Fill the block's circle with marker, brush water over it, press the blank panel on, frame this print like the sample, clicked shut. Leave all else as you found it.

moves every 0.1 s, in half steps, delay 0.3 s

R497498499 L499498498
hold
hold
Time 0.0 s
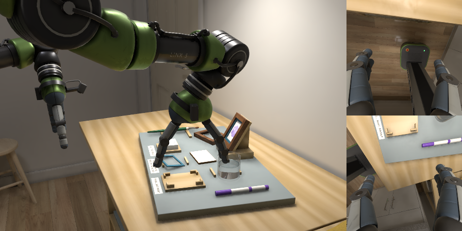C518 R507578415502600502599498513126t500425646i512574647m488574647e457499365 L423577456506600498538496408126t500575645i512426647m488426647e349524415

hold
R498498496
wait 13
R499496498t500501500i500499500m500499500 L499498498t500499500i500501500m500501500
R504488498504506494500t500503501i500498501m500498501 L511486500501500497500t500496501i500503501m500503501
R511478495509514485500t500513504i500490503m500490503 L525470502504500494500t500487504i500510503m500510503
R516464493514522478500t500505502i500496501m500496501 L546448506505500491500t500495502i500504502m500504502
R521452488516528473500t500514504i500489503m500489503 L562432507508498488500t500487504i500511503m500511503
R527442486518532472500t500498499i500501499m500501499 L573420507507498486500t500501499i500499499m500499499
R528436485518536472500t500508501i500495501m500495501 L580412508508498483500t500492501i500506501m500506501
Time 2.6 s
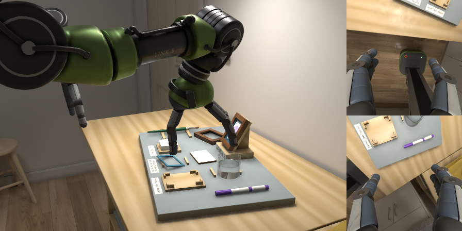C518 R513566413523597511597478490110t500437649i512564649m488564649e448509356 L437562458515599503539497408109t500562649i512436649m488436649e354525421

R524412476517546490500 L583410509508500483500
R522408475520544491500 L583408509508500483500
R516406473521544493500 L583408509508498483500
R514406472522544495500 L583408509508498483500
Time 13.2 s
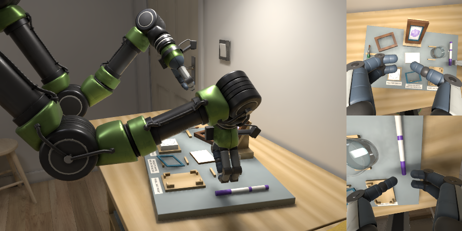C518 R527598430500600500518500402024t500479629i512520630m488520630e448561395 L513558498549587508517500401020t500518627i512481629m488481629e418567499

hold
hold
hold
R500522500i500501500m500501500
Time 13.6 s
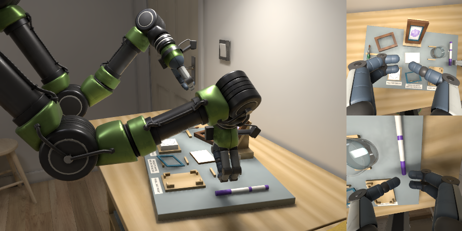C518 R527598430500600500518500402017t500483628i512517630m488517630e448561395 L513558498549587508517500401019t500518628i512482630m488482630e418567499

R502544499
R502564499
R502566499
R500554500
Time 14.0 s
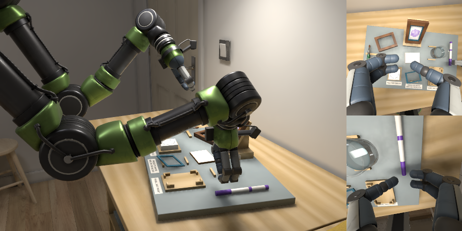C518 R527599430500600500518500402022t500480629i512519631m488519631e448561395 L513558498549587508517500401022t500520629i512482631m488482631e418567499

R497540499
R497522499
hold
hold
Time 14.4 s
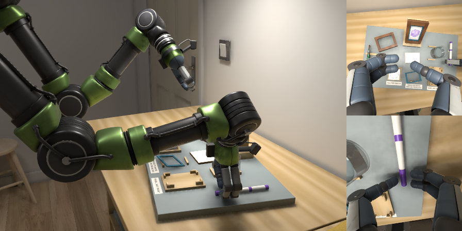C518 R528609430500600500518500402022t500480629i512519631m488519631e447561395 L513558498549587508517500401022t500520629i512482631m488482631e418567499

R499506498500500500500
hold
Rt500499502
Rt500503501i500495500m500495500
hold
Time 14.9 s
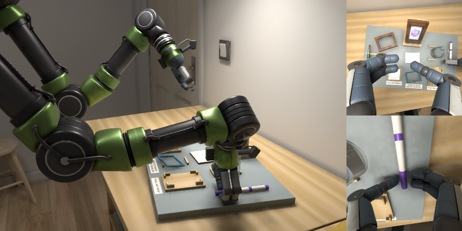C518 R528611431500600500518500402021t500481628i512519631m488519631e447561394 L512558498549587508517500401022t500520629i512482631m488482631e418567499

Rt500504501i500495500m500495500
Rt500503501i500495500m500495500
R496504495t500503501i500495500m500495500
Rt500503501i500495500m500495500
Rt500499501i500499500m500498500
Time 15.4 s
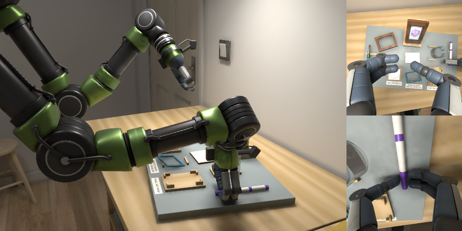C518 R528611431500600501518500402014t500484628i512515631m488515631e447561394 L513558498549587508517500401022t500520629i512482631m488482631e418567499

Rt500501500i500499499m500499499
Rt500502499i500498498m500498498
hold
Rt500503499
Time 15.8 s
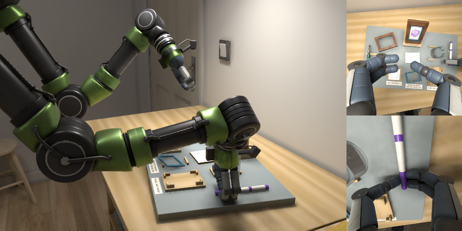C518 R528611431501600500518500402008t500486629i512511631m488511631e447561394 L513558498549587508517500401022t500520629i512482631m488482631e418567499

R497504497
hold
hold
R497496497
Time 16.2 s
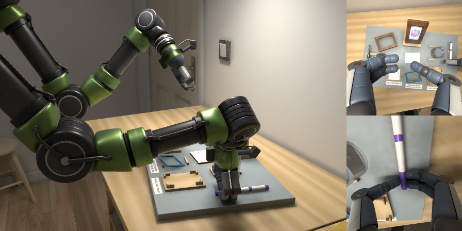C518 R528611430500600500518500402008t500486628i512511630m488511630e446561394 L513558498549587508517500401022t500520629i512482631m488482631e418567499

R497488497
R497478497
R497466499
R498456501
R498450501
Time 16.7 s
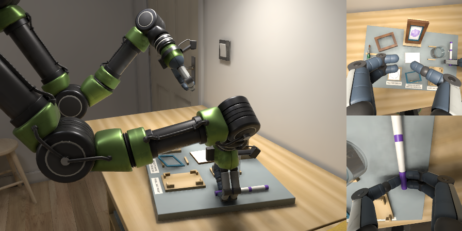C518 R528611430500600500518500402008t500486628i512511630m488511630e446561394 L513558498549587508517500401022t500520629i512482631m488482631e418567499

R498460501
hold
hold
hold
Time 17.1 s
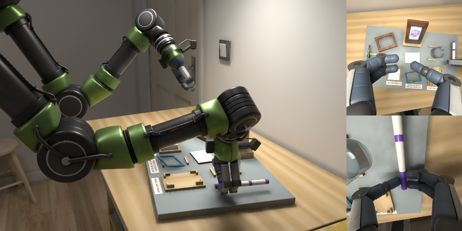C518 R528605430500600500518500402008t500486628i512511630m488511630e447561395 L513558498549587508517500401022t500520629i512482631m488482631e418567499

hold
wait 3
R489490509502498499500t500504498i500497499m500497499 L494502501489502500500
R479478521505498496500t500505497i500496498m500496498 L491506500478504501500
R464464538508496494500 L486510502465506500500
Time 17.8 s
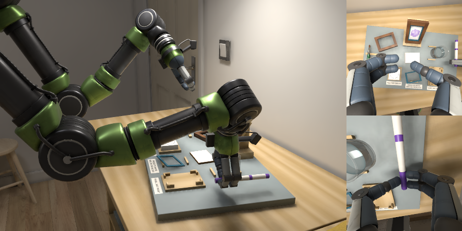C518 R528602430500600500518500402008t500486628i512511630m488511630e447561395 L513558498549587508517500401022t500520629i512482631m488482631e418567499

R451454553511494491500 L481514502457506502500
R441450564514490492500 L478516501452508502500
R434448569514490492500 L478518501448508501500
R432450574515490493500 L480516500448508501500
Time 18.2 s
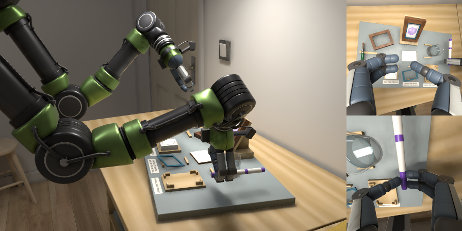C518 R525598434502600503519502402007t500487628i512511630m488511630e445562395 L512559498549587497515488402022t500520629i512482631m488482631e417567501

R431452575515490493500 L480518500448508501500
R430456578515488495500 L480518500448508501500
R430458578514488496500 L480518500448508501500
R430462578513488499500 L480520500448508501500
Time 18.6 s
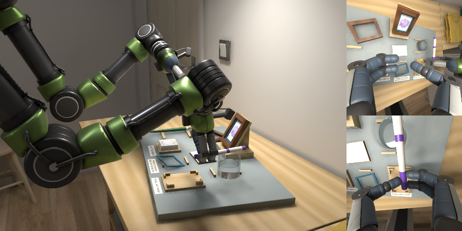C518 R515590446507599511525509403007t500487628i512511630m488511630e439565397 L508562497547583470511461409022t500520629i512481631m488482631e412569504

R430464579511490500500 L480518500448508501500
R429468580512490501500 L479520498450508501500
R429472580510490502500 L481520497450508501500
R431478575508490503500 L482522495451508502500
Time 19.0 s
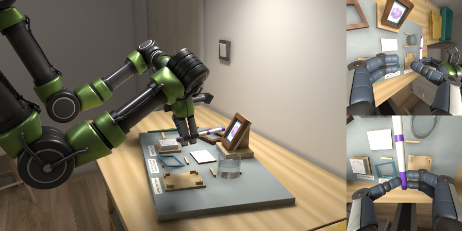C518 R504584459508598518531515406007t500487628i512511630m488511630e433568399 L505565497545571445508436423022t500520629i512481631m488481631e408570506

R437484570506490504500 L485522491452508502500
R448492556506492504500 L495524478463506501500
R462496541503494503500 L505524467477504502500
R476498524503496501500 L508518468489502500500
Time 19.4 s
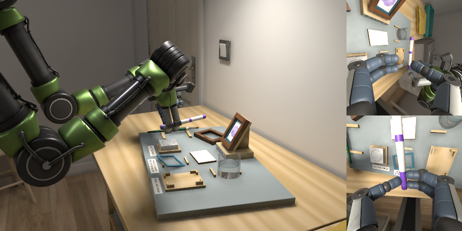C518 R492579472506597523536520409007t500487628i512511630m488511630e430568403 L502568496541553426505417444022t500520629i512481631m488481631e404571507

hold
hold
hold
hold
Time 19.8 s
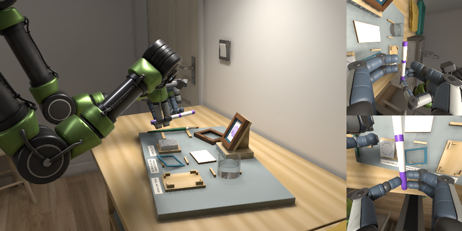C518 R487579479504597525539522410007t500487628i512511630m488511630e428568405 L503572492539542418505410456022t500520629i512481631m488481631e404572506

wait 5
L502504490
L506508480499500503500
L509514472
L510514469499500503500
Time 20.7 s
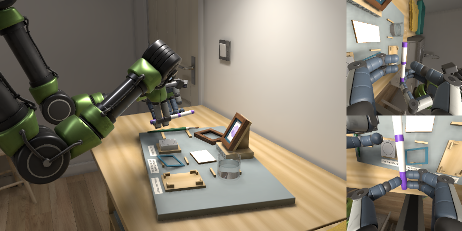C518 R486579479504597525539522411007t500487628i512511630m488511630e428568405 L503572492539542418505410456022t500520629i512481631m488481631e404572506

L510516469499500503500
L509514472
L505510478
hold
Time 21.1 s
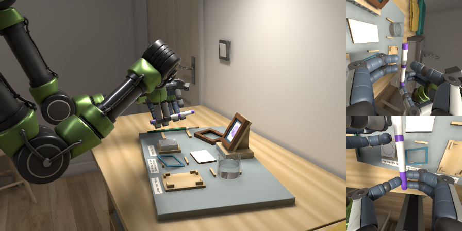C518 R486579479504597525539522411007t500487628i512511630m488511630e428568405 L504574488538542418506410457022t500520629i512481631m488481631e404572505

hold
hold
hold
Lt500495500i500505500m500505500
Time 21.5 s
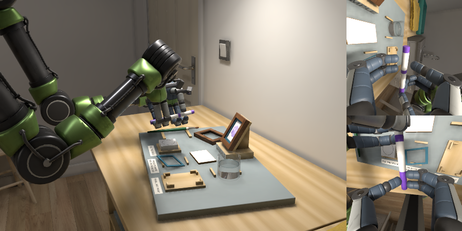C518 R486579479504597525539522411007t500487628i512511630m488511630e428568405 L506576485538542418506410457022t500520629i512481631m488481631e404572504

hold
Lt500495500i500505500m500505500
Lt500495500i500505500m500505500
Lt500495500i500505500m500505500
Lt500499500i500505500m500505500
